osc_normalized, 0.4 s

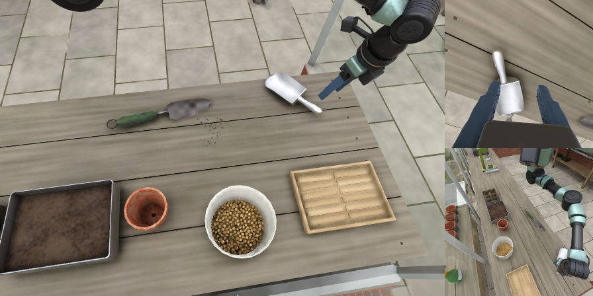R 484 305 173, -22 4 -97, -37 -93 5, 44. Camera 504 -207 693, -25 36 -90, 80 60 2

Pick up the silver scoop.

[-0.230, 0.251, -0.315, 0.067, 0.054, 0.297, -0.10]
